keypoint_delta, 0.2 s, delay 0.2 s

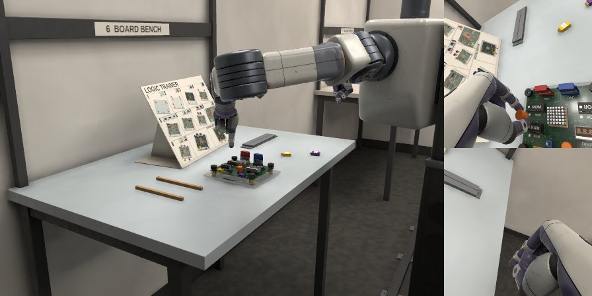R 479 269 1667, 0 100 0, -64 0 77, 0, tips 21 44 80, 17 48 125, 6 44 74, -10 40 66, -23 39 60. L 28 329 1252, 0 100 0, -8 0 -100, 3, tips 16 -35 124, 16 -60 125, 7 -45 63, -10 -43 56, -22 -42 51. Base. Camera 433, 0 27 96, 100 0 0

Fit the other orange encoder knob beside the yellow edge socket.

R500500500500500500500500500t500500500i499500500m500500500r500500501l500500500 L497542460500500504499500495t501489497i502510497r500501500l500500500 B500500500
